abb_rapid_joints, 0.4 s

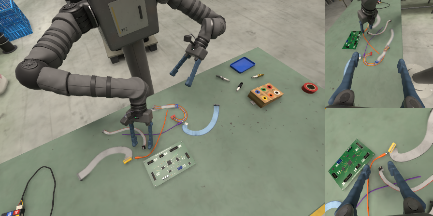R joints 93 38 -111 105 -155 96 92, 610 -249 48, 45 -32 -84, -68 -72 -10, 57. L joints 40 45 -38 125 -121 80 -62, 463 54 153, 19 -76 -63, -96 1 -29, 124. Camera 898 -252 692, -52 22 -83, 51 85 -9
T_ROB_R: MoveAbsJ [92.8,38.2,-111.5,104.8,-155.0,95.7,91.6], vmax, fine, tool0;
T_ROB_R: g_MoveTo 57.2;
T_ROB_L: MoveAbsJ [39.7,44.5,-37.9,124.6,-121.3,80.2,-62.1], vmax, fine, tool0;
T_ROB_L: g_MoveTo 124.0;

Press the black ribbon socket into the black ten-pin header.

T_ROB_R: MoveAbsJ [93.1,38.2,-111.4,104.9,-154.7,96.1,91.4], vmax, fine, tool0;
